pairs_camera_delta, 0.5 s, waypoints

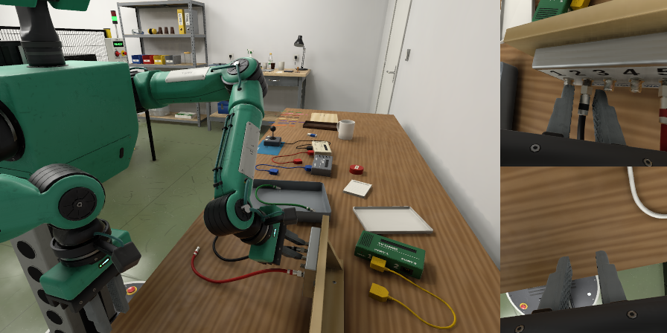R -211 227 431, 9 92 39, -33 39 -86, 26. L 106 184 630, 70 46 54, -22 87 -45, 21. Base. Camera 511, 0 -91 -41

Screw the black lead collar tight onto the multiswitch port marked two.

R: position x=+0 y=+0 z=+0 | L: position x=-3 y=+1 z=+3 rotation rx=-46.6 ry=-5.2 rz=+13.2 | base forward=+0 left=+0 turn_left=+0.0
